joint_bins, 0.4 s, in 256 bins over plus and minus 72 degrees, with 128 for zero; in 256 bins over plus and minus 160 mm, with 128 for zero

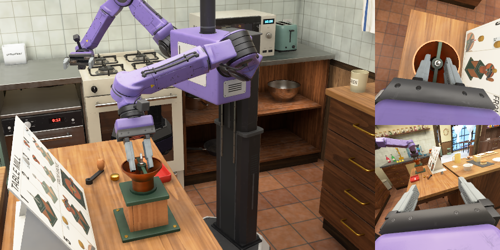R joints 152 27 -38 105 113 -118 74, 467 -368 242, 48 88 -7, 88 -48 1, 94. L joints 126 45 38 76 56 93 71, 613 499 167, 15 56 -81, 97 -25 0, 34. Torso joints 765. Base. Camera 1027 1376 650, -50 -79 -36, -84 54 -2

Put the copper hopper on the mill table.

128 128 128 128 128 128 128 255 128 128 128 128 128 128 128 0 128 128 128 128
